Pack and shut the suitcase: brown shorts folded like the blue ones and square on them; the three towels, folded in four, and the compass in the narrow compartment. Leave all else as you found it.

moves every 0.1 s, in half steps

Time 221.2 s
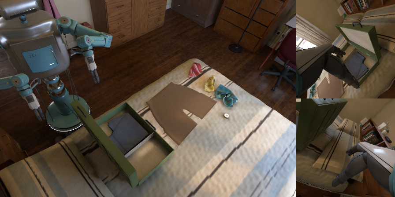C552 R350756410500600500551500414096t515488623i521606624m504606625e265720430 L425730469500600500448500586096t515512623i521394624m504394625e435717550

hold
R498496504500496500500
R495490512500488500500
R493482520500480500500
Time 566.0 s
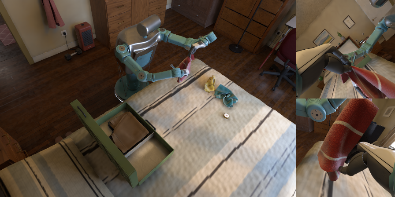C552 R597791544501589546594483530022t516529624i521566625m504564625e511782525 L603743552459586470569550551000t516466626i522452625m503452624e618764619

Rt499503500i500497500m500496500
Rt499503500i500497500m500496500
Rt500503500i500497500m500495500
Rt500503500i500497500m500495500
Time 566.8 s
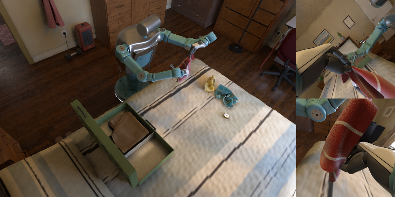C552 R597792544501589546594483530005t515536624i521559625m504553625e511782525 L603743552459586470569550551000t516466626i522452625m503452624e618764619

Ri500496500m500495500
Rt500504500i500496500m500495500
Rt500504500i500496500
Rt500504500i500495500
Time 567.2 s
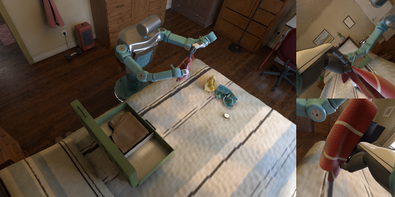C552 R597791544501589546594483530000t515539625i521555626m504547626e511782525 L603743552459586470569550551000t516466626i522452625m503452624e618764619

Rt500505500i500495500
Rt500507499i500493499
Rt500508499i500492498
Rt500506498i499494498m500498499
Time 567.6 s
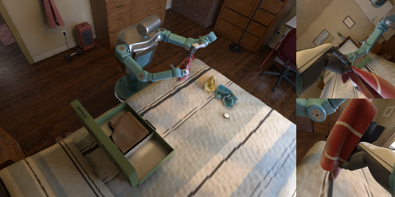C552 R597791544501589546594483530000t515539626i522554627m504547626e511782525 L603743552459586470569550551000t516466626i522452625m503452624e618764619

Rt501513495i498490496m501496498
Rt501519493i498486495m501495497
Rt502520492i498486494m501495497
hold
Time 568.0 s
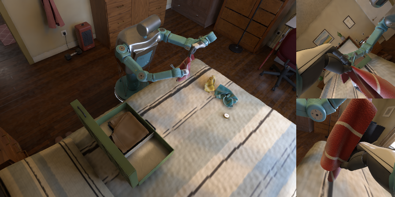C552 R597791544501589546594483530000t515540625i522552626m504545625e511782525 L603743552459586470569550551000t516466626i522452625m503452624e618764619

hold
hold
hold
hold
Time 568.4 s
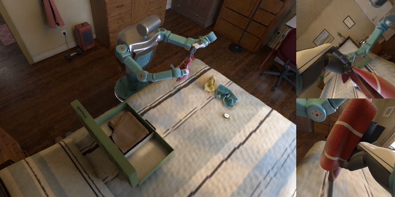C552 R597792544501589546594483530000t514541625i521553626m505545624e511782525 L603743552459586470569550551000t516466626i522452625m503452624e618764619

hold
hold
hold
hold
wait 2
